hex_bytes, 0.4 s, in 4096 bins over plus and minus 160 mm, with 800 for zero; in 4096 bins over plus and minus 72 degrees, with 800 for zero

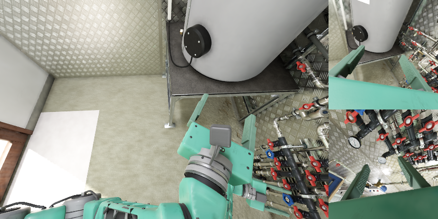R 513 645 -129, 95 -16 -27, 22 -30 93, 76. L 140 261 121, 48 23 85, 87 0 -50, 96. Base. Camera 1226, 0 91 42, 100 0 0

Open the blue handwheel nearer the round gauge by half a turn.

C716C28916B385F4DE43C80080080080080080012F800800800
